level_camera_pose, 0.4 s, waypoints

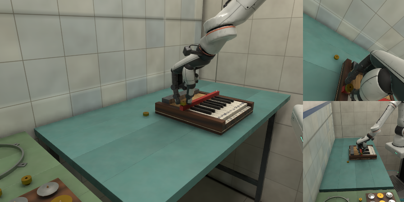R 118 258 793, 0 100 3, -52 -3 85, 0, tips 6 50 177, 36 76 179, 9 64 98, -14 60 88, -31 57 80. Base. Camera 350, 0 31 95, 100 1 0
R530564448500600503448497585000t500500500i500500500m500500500r500500500l500500500 B500500500

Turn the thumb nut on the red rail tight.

R530564448500600504448497585000t517509497i492488494m500500499
